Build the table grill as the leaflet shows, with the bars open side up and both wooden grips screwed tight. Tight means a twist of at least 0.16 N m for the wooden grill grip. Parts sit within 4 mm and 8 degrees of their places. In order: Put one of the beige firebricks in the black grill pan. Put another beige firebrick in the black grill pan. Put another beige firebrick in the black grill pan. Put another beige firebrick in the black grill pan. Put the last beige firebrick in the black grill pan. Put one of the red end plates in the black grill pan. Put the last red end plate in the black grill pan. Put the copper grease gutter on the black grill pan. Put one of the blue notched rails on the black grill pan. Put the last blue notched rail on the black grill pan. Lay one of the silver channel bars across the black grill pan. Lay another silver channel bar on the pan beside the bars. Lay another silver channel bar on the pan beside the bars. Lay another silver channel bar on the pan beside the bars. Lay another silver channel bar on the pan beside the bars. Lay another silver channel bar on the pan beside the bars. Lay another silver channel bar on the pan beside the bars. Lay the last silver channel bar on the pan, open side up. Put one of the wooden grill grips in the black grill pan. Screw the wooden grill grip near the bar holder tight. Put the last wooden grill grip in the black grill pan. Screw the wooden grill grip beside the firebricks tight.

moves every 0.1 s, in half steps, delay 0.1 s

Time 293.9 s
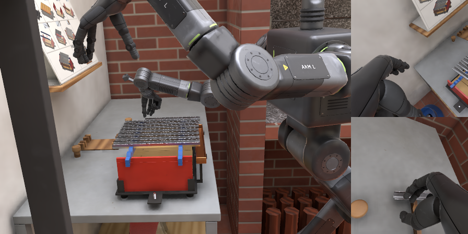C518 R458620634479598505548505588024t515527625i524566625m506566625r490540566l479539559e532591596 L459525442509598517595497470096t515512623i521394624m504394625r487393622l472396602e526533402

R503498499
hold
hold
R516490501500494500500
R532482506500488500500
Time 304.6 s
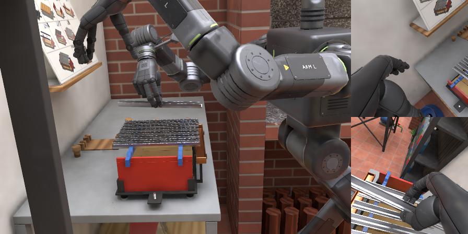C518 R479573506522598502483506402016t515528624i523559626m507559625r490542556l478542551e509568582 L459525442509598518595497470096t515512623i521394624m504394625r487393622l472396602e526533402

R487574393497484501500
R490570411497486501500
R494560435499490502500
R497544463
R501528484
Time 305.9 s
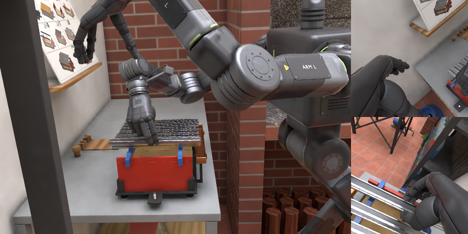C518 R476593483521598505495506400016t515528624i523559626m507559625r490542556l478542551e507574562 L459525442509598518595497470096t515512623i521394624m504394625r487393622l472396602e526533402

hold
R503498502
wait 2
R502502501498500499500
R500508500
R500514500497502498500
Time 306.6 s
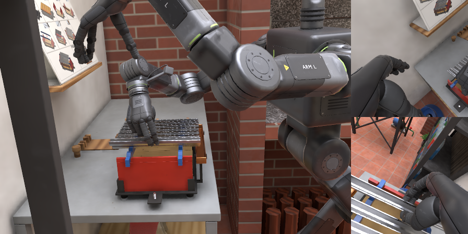C518 R476593483522598504495505400016t515528624i523559626m507559625r490542556l478542551e507575562 L459525442509598518595497470096t515512623i521394624m504394625r487393622l472396602e526533402

R503518499
R502516501498502499500
R502512501
hold
hold
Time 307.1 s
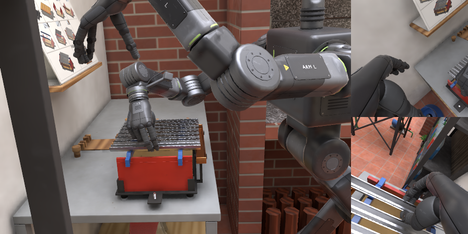C518 R476597483523597502494504400016t515528624i523559626m507559625r490542556l478542551e508577562 L459525442509598518595497470096t515512623i521394624m504394625r487393622l472396602e526533402

hold
R502498501t503524492i499487495m499488494r500501500
Rt501508498i500496498m499496498
R503496499t500499500i500501500m500501500r500499500
R503494499t500499500i499501500m500501500r500499500
R502490501t500499500i499502500m500502500
R502486501t500499500i499502500m500502500
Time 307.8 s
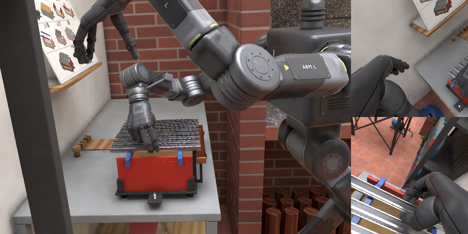C518 R476598482523597502494504400020t515525625i523561626m506561625r490542556l478542551e508577562 L459525442509598518595497470096t515512623i521394624m504394625r487393622l472396602e526533402

R502482501t500496500i499504500m500504500
R502480501t500497499i500503500
R502482501t500500499i501504500m500503500r500500503l500499503
R502484501t500504500r500499504
Rr500497504l501498506
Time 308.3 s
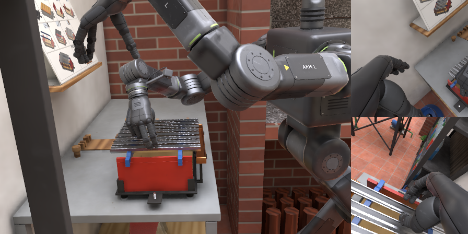C518 R476594482523597502494504400027t515523624i522565626m506565625r490542557l478541551e507575562 L459525442509598518595497470096t515512623i521394624m504394625r487393622l472396602e526532402

Rt500503501r500499506
Rl500500503
Rl500500502
Rt500501500r500500502l500500502
R501496510500502500500t500496500i501504500m500505500
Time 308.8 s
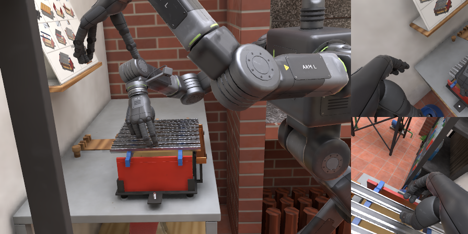C518 R476593482523597502494504400024t515527625i523567626m506566625r490540565l478540558e507575562 L459525442509598518595497470096t515512623i521394624m504394625r487393622l472396602e526533402

R498490522500508500500t500490500i501510500m500511500
R490480546498516499500t500485500i500515500m500515500
R483468572498526499500t500483500i500516500m500516500
R476462598499534497500
R472462615499540497500i500506499
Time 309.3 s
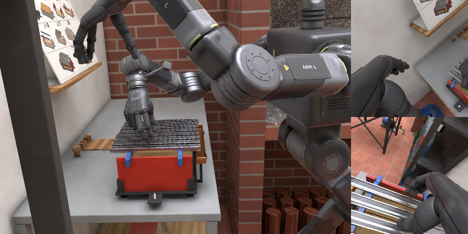C518 R472588495524597498478503403062t515508625i524585626m506585626r491540566l478539559e509575573 L459525442509598518595497470096t515512623i521394624m504394625r487393622l472396602e526533402

R470472623499542497500m500502500
R469484627498544499500
R468494629497544498500
R470500630498544496500
R469502632499546497500
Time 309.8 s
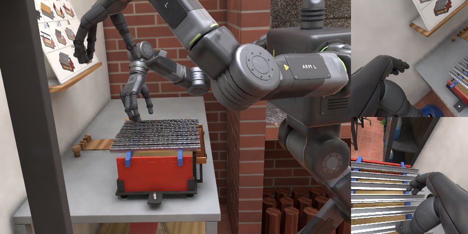C518 R465585523523597488447502415066t515506625i524588625m507587626r491540566l478539559e516574591 L459525442509598518595497470096t515512623i521394624m504394625r487393622l472396602e526533402

R468504629498546499500
R470504623498544499500e550486567
R473504613498540499500
R479502593498532499500
R486500564500524500500
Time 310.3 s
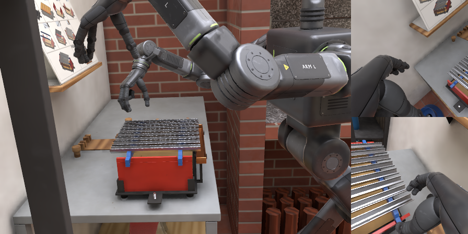C518 R457586555518596478419502442066t515506625i524588625m507587626r491540566l478539559e531572611 L459525442509598518595497470096t515512623i521394624m504394625r487393622l472396602e526533402

R493500538500514500500
hold
hold
hold
hold
R503498499
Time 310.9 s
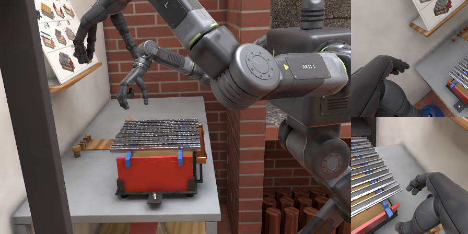C518 R455586560517596476415502447066t515506625i524588625m507587626r491540566l478539559e533571613 L459525442509598518595497470096t515512623i521394624m504394625r487393622l472396602e526533402

Re497510493
Re492528479
R502496497e487542464
Re486546455
Re484546450
Re484544447
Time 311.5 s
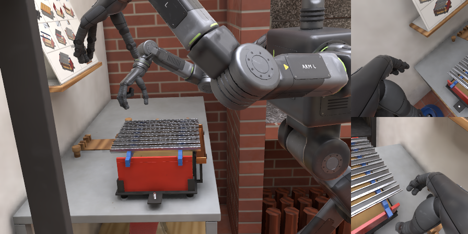C518 R455586560516596476415501447066t515506625i524588625m507587626r491540566l478539559e531578607 L459524442509598518595497470096t515512623i521394624m504394625r487393622l472396602e526532402

Re483538449
hold
hold
hold
hold
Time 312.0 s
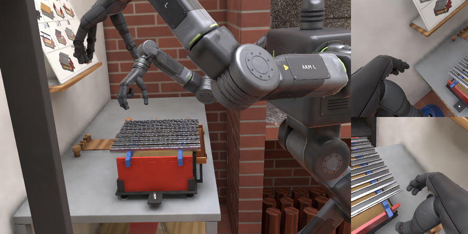C518 R455586560517596476415502447066t515506625i524588625m507587626r491540566l478539559e528585598 L459525442509598518595497470096t515512623i521394624m504394625r487393622l472396602e526533402

hold
R499504513500506500500
R494510532500512500500
R487522558500522500500
R480530580500530500500
R476538601497536501500
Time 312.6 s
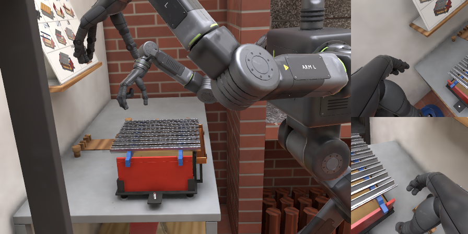C518 R454588566515596475411502454066t515506625i524588625m507587626r491540566l478539559e530585600 L459525442509598518595497470096t515512623i521394624m504394625r487393622l472396602e526533402

R475542612497540501500
R473544618497542501500
R473544618499542502500
R473544618499542502500
R474544616499542502500
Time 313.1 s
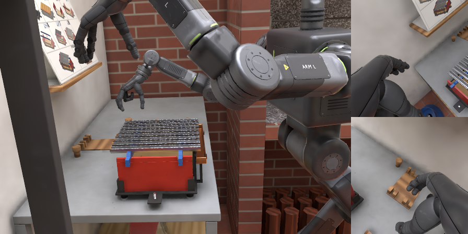C518 R446599593506595469401501486066t515506625i524588625m507587626r491540566l478539559e537586607 L459525442509598518595497470096t515512623i521394624m504394625r487393622l472396602e526533402

R474544616499544502500
R474544616499544502500
R473544613499542502500
R475544607499538502500
R479542586501532503500
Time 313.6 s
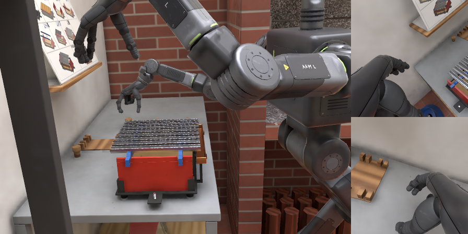C518 R439611622494594467402501522066t515506625i524588625m507587626r491540566l478539559e537584608 L459525442509598518595497470096t515512623i521394624m504394625r487393622l472396602e526533402

R484538563502526501500
R490528534502516501500
R496518514
R501508503
hold
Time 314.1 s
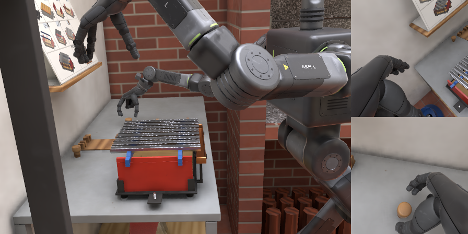C518 R435620637487594468408501539066t515506625i524588625m507587626r491540566l478539559e533580607 L459525442509598518595497470096t515512623i521394624m504394625r487393622l472396602e526533402

hold
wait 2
R502496497
R503496495
hold
hold
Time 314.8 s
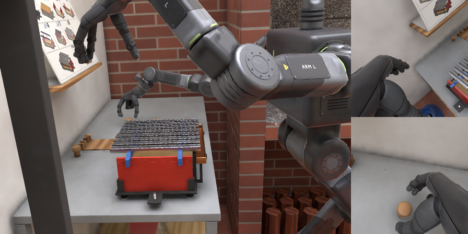C518 R435621636487594469408500539066t515506625i524588625m507587626r491540566l478539559e533581607 L459525442509598518595497470096t515512623i521394624m504394625r487393622l472396602e526533402

hold
R502508497t500501500i500496501m500497500
R502520497t500507500i500491501m500492500
R502530497t500510500i500488500m500488500
R501526498t500510500i500490500m500488500
R501516498t500509500i500489500m500487500
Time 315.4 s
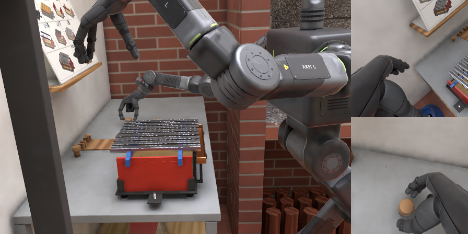C518 R435626636487594468408500539046t515515625i524576626m506575626r491540566l478539559e533582606 L459525442509598518595497470096t515512623i521394624m504394625r487393622l472396602e526533402

Rt500510500i500487500m500487500
Rt500511500i500491500m500494500
Rt500512499i500493499m500494499
Rt501510497i499495498m499493497r500500499
Rt502521493i498489496m499487494r500500497l501500498
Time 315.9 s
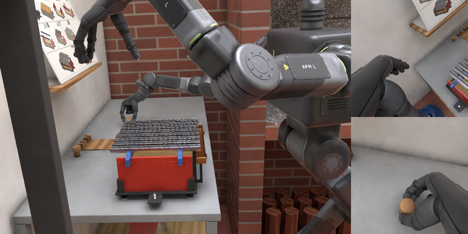C518 R435627636487594469408500539028t515523625i524565626m507567626r491540566l478539559e533582606 L459524442509598518595497470096t515512623i521394624m504394625r487393622l472396602e526533402

Rt503527491i498487495m499485493
Rt502522494i499490497m500489496r500500497l501500497
Rm500489496r500500497
Rl500500498
Rr499500497l500500498
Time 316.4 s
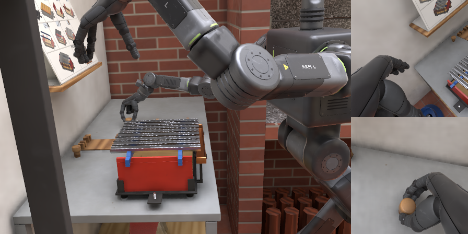C518 R435627636487594469408500539026t515524624i524563625m506565625r491540561l479540556e533582606 L459525442509598518595497470096t515512623i521394624m504394625r487393622l472396602e526533402

hold
Rr500501497l500501498
R502492497
R502482497r500501498l500501498
R503464492
R502438485
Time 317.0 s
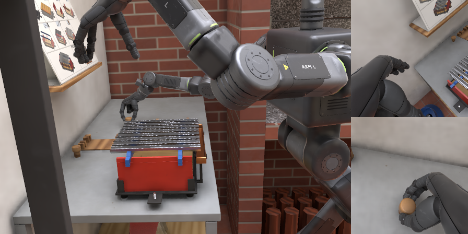C518 R435625636487594469408500539026t515524624i524563625m506565625r490541557l478541552e533582606 L459525442509598518595497470096t515512623i521394624m504394625r487393622l472396602e526533402

R500412474t501521494r500501499l500501499
R498390466500498500500t501523493i498490497m499488495
R495374459t502526491i498488496m499486494r500502499
R496368455500498500500t502529490i498487495m499485493
R503374450500494500500t503530489i497486495m500484493
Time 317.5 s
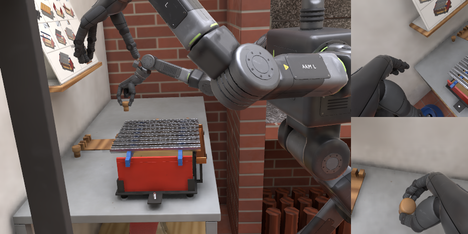C518 R434598628487594469408500539025t515524624i524563625m505565625r490543556l478542551e533578609 L459525442509598518595497470096t515512623i521394624m504394625r487393622l472396602e526533402

R515384446500490500500i497486495r499501500
R537406438500484500500
R559430429498476499500
R577454419498468499500
R584476411498462499500
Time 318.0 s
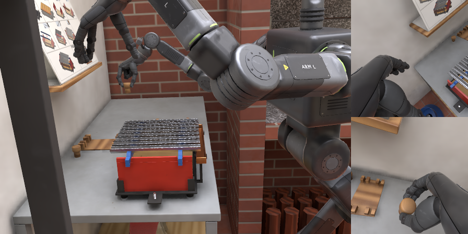C518 R444577612492594468403500524025t515524624i523563625m506565625r490543556l478542551e535577611 L459525442509598518595497470096t515512623i521394624m504394625r487393622l472396602e526533402

R582498400498458499500
R573518392498454499500e526546485
R559538391498454499500
R553554394498458499500
R556570400498464499500
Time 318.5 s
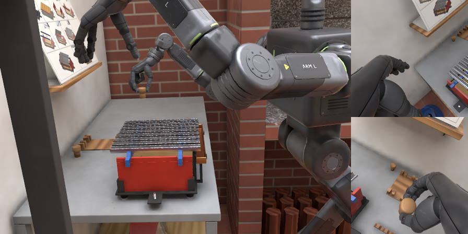C518 R461583587504594467401500488025t515524624i523563625m506565625r490543556l478542551e542588609 L459525442509598518595497470096t515512623i521394624m504394625r487393622l472396602e526533402

R561580411498474499500
R565590423498482499500
R567592431500486500500t501522494i499490497m500487495l500500499
R561588441500490500500t500520494i499491497m500488495
R548578454500492500500
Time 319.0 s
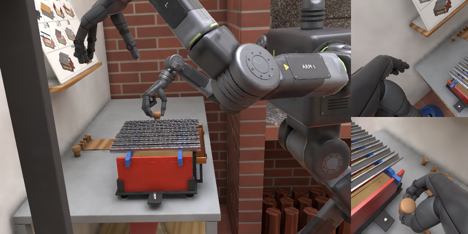C518 R475603569509594468404500473025t515524624i524563625m506565625r490543556l478542551e555600604 L459525442509598518595497470096t515512623i521394624m504394625r487393622l472396602e526533402

R531558470
R517538485
R507522493498498499500
R504508498e504506490
R503500499500500500500
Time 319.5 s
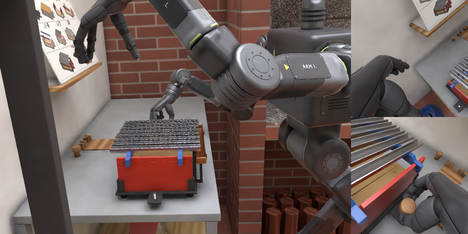C518 R480615564510594468405500470025t514524624i524563625m506565625r490543556l478542550e565606600 L459525442509598518595497470096t515512623i521394624m504394625r487393622l472396602e526533402

hold
hold
R501498498
R501500498503500499500
R499502497t502521494
R500504496504500498500
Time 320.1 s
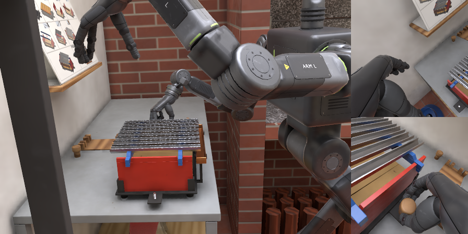C518 R480615564511594469405501470025t514524624i524563625m506565625r490543556l478542550e565607599 L459525442509598518595497470096t515512623i521394624m504394625r487393622l472396602e526532402

R502504497
R501502498503500499500
R500502500
R498502499502500501500
R502502501
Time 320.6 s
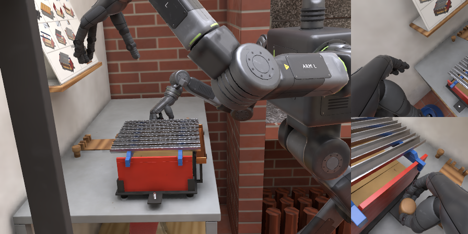C518 R480616564511595471405502470025t514524624i524563625m506565625r490543556l478542550e564607599 L459525442509598518595497470096t515512623i521394624m504394625r487393622l472396602e526532402

hold
R506500502
R506500499
R505500496
Rt503524493i498490497m499486494
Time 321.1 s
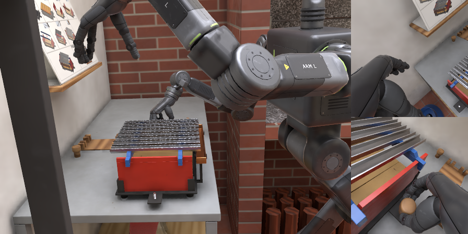C518 R480617564511595471405502470025t514524624i524563625m507565625r490543556l478542550e565607599 L459525442509598518595497470096t515512623i521394624m504394625r487393622l472396602e526532402

R502500497t504527491i498488496m499485493
R502502497t504530490i497487496m499483493
R501504498
R502504501
R503502502i498486495m500484493
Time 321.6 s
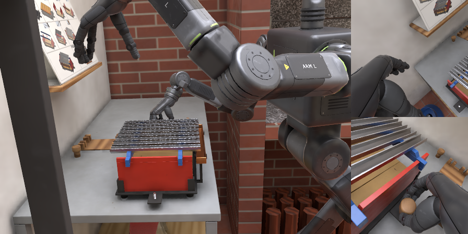C518 R480618563511595471405502470025t515524624i523563625m506565625r490543556l478542550e565607599 L459525442509598518595497470096t515512623i521394624m504394625r487393622l472396602e526532402

Rt502522494i499490497m500487495
Rt501520494i499491497m500488495
Rt502524493i498489497m500487495
Rt502527492i498488496m499485494
R503500499t503530490i498486495m499483493
